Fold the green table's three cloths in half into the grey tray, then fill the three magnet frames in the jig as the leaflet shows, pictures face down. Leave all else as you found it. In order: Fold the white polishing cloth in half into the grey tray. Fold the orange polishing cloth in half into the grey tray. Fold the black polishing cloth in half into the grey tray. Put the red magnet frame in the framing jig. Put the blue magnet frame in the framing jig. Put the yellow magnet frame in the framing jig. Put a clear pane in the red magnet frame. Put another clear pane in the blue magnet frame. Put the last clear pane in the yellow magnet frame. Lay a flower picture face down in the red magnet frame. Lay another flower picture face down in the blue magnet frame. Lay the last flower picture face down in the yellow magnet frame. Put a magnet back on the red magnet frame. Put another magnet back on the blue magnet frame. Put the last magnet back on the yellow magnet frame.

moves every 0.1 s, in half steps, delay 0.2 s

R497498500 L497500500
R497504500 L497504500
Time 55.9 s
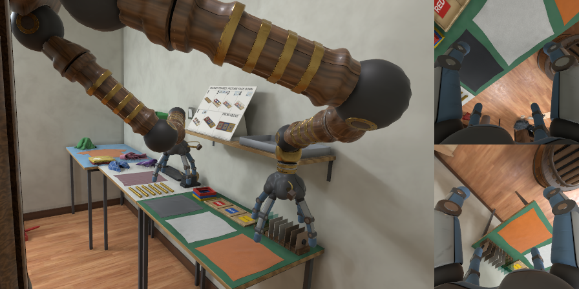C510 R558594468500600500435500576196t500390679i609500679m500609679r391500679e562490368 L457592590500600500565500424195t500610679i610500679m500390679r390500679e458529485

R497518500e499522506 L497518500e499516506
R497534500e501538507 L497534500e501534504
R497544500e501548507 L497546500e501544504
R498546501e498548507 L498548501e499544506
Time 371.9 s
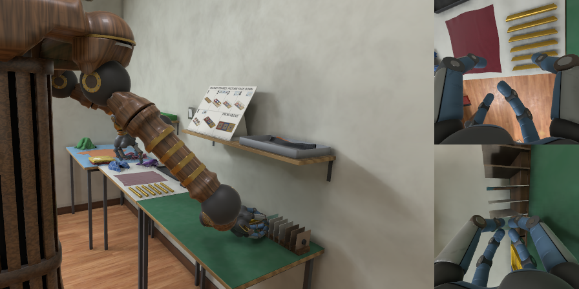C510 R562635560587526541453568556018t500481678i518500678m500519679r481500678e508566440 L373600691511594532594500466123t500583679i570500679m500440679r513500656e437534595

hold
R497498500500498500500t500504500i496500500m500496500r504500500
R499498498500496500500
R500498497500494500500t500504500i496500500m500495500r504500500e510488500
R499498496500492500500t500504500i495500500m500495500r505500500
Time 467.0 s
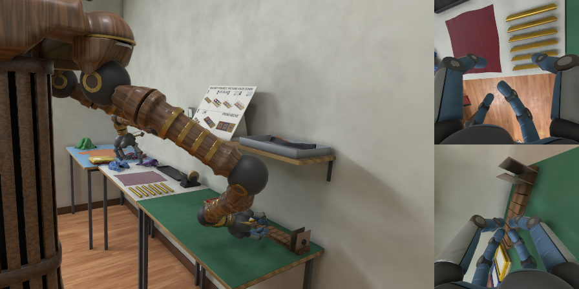C510 R561631543585531543453582533018t500481679i519500679m500519679r481500678e522546431 L372600691512594532594500466123t500583679i570500679m500440679r513500656e437534595

R534504446520508502500
R535506447520508502500
R536506452518508504500e473516455
R537506466512506503500e465528461
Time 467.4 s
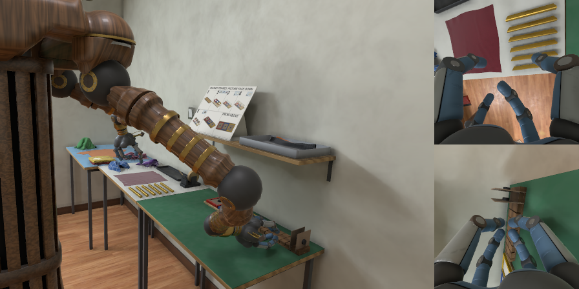C510 R568632532586528542453575546018t500481679i519500679m500519679r481500678e518548421 L372600691511594532594500466123t500583679i570500679m500440679r513500656e437534595

R535506483508504501500
R527504499506502501500
R518502507
R513498510
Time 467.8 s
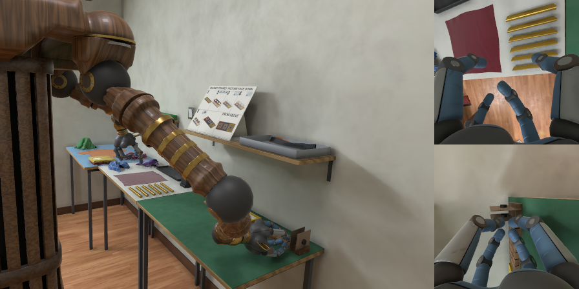C510 R577634525587526541454569556018t500481679i519500679m500519679r481500678e512553414 L372600691511594532594500466123t500583679i570500679m500440679r513500656e437534595

R513498510
R512498509
R510498510
R509498508
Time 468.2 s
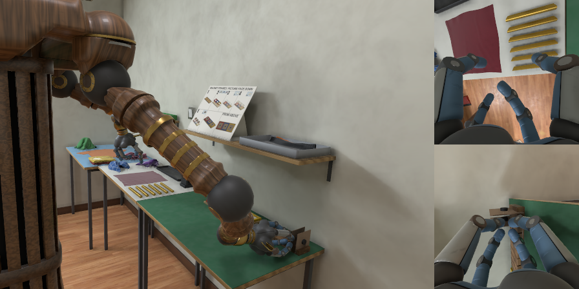C510 R581635527587526541453568556018t500481679i519500679m500519679r481500678e513553416 L373600691511594532594500466123t500583679i570500679m500440679r513500656e437534595

R508498507
R508496507
R505496506
R502498503
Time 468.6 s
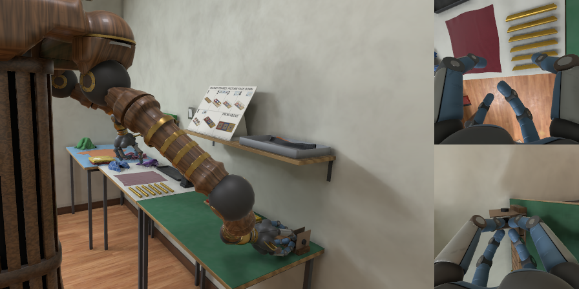C510 R583635529587526541454568556018t500481679i519500679m500519679r481500678e514553418 L373600691511594532594500466123t500583679i570500679m500440679r513500656e437534595

R501498502
hold
hold
hold
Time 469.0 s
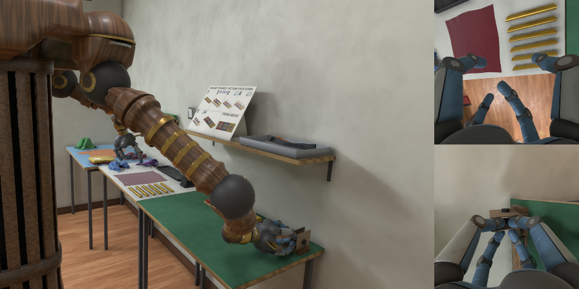C510 R584635529587526541453568556018t500481679i519500679m500519679r481500678e514553418 L373600691511594532594500466123t500583679i570500679m500440679r513500656e437534595

hold
hold
R496498501
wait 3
R497498500500498500500t500505500i495500500m500495500r504500500
R499498498500496500500
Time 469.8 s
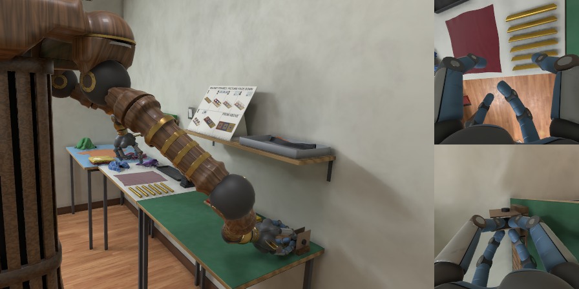C510 R584635530587526541453568556018t500481679i519500679m500519679r481500678e514553418 L373600691511594532594500466123t500583679i570500679m500440679r513500656e437534595

R499496498500494500500t500505500i495500500m500495500r504500500
R499498498500492500500t500505500i495500500m500495500r505500500
R500498497500490500500t500505500i494500500m500495500r505500500e500496490
R502496499500490500500t500502499i497500498m501497498r503500498e493502485
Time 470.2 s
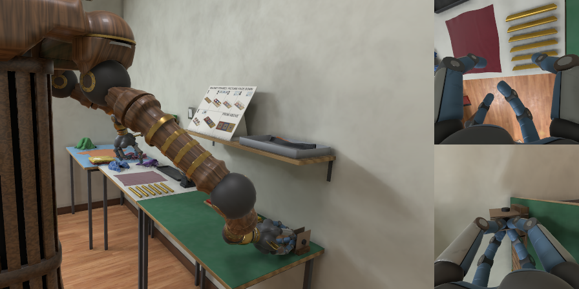C510 R584635530585526545451568554008t500487679i514500679m499514679r485500679e515551417 L373600691511594532594500466123t500583679i570500679m500440679r513500656e437534595

R500496497500490500500t500506496i490501494m501490494r509499494e491504485
R499498498500490500500t500510493i484501489m501484489r515499490e490504487
R499498498502492499500t500511492i483501489m501483489r516499490
hold
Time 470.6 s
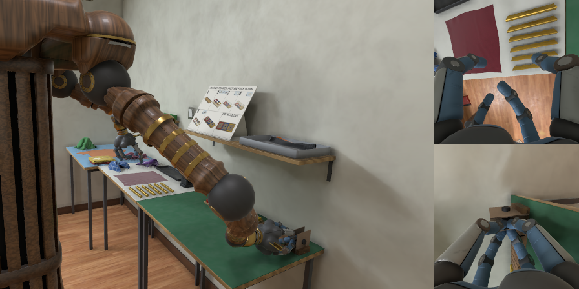C510 R584635530582526551447568550004t500488678i512499679m499512678r487501678e513551413 L373600691511594532594500466123t500583679i570500679m500440679r513500656e437534595

R499498498500498500500t500510494
Ri485501491m502485491r514499492
R497496500
hold
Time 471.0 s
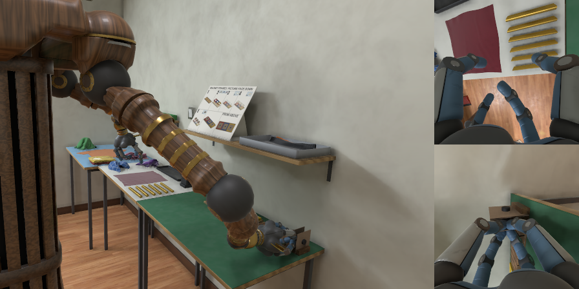C510 R584635529581526553446568549003t500488678i511499678m499511678r488500677e512551412 L373600691511594532594500466123t500583679i570500679m500440679r513500656e437534595

hold
hold
R497488500
R496476498
R493462501i485502491r514498492
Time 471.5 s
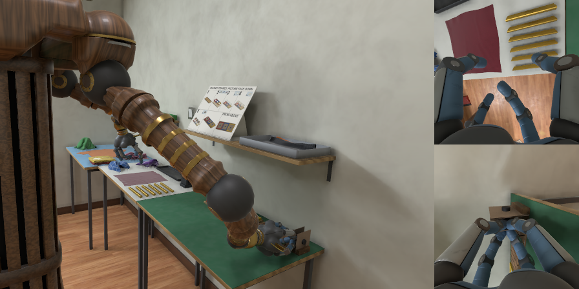C510 R584635529581526553446568549003t500488678i511499678m499511678r488501677e513551412 L373600691511594532594500466123t500583679i570500679m500440679r513500656e437534595

R486452505499500498500
R473456524493498498500
R460466543486496495500
R452478555484494495500
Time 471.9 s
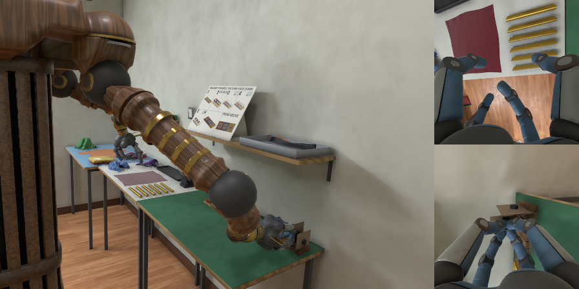C510 R582626530581526553446569549003t500488678i511499678m499511678r488500677e515546410 L373600691511594532594500466123t500583679i570500679m500440679r513500656e437534595

R451484558484494495500
R453488560479492493500e531486560
R454488561475492494500
R455490560472492494500m503485491r514497492
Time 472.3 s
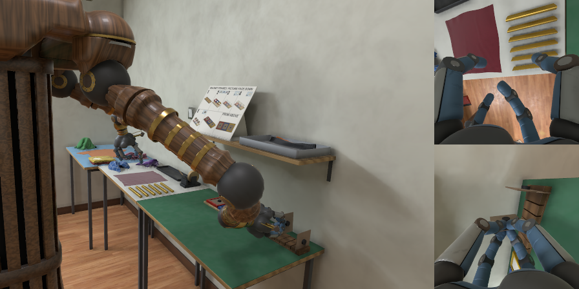C510 R572622542579530553447576537003t500488678i511499678m499511678r488500677e521543419 L373600691511594532594500466123t500583679i570500679m500440679r513500656e437534595

R456492557471490492500
R460492553470490490500
R464492551469490493500
R467492549469490493500
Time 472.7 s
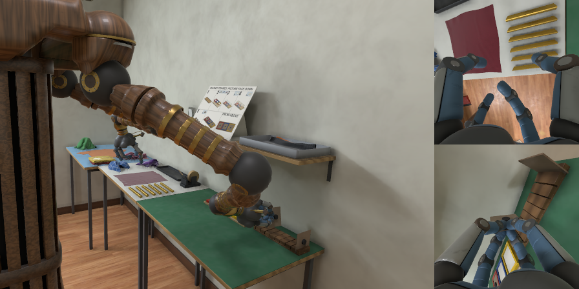C510 R563621555578537551450585516003t500488678i511499678m499511678r488500677e527539435 L373600691511594532594500466123t500583679i570500679m500440679r513500656e437534595

R467494546469490493500
R467494546469490493500
R469494545468490492500
R469496545468490492500t500511493r513496492
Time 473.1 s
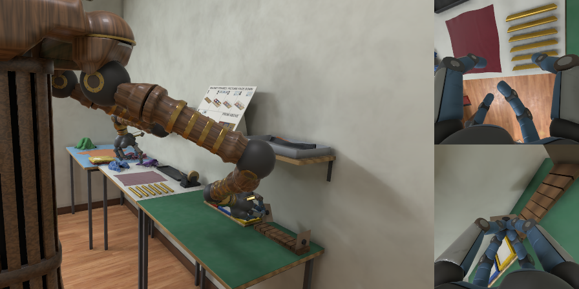C510 R556620566576544548454588491003t500488678i511499678m499511678r488500677e531533451 L372600691511594532594500466123t500583679i570500679m500440679r513500656e437534595

R468494547471490492500
R468496550471492492500
R466498551469492493500e492476595
R465498555469490493500
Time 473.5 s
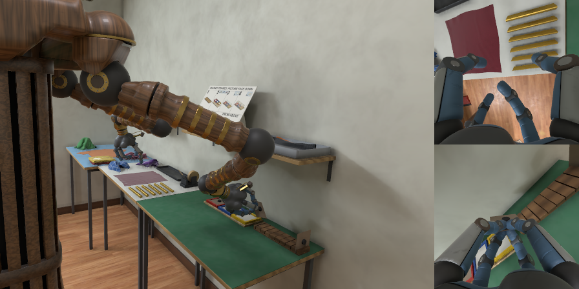C510 R549620576575550543462586467003t500488678i511499678m499511678r488500677e531528468 L372600691511594532594500466123t500583679i570500679m500440679r513500656e437534595

R464498558469490493500
R463500559469490493500
R459502562471490492500
R459502565472492494500
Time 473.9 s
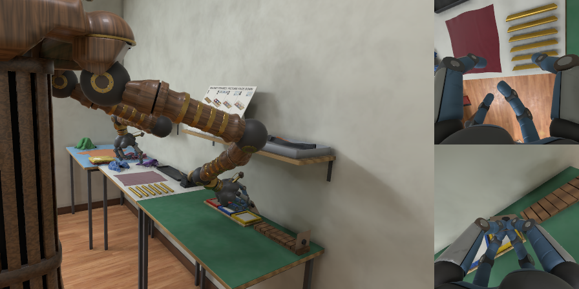C510 R542620588576555536470578445003t500488678i511499678m499511678r488500677e528523489 L372600691511594532594500466123t500583679i570500679m500440679r513500656e437534595

R462502565475492494500
R463504564477492493500
R462508562478492494500
R461512563479494496500
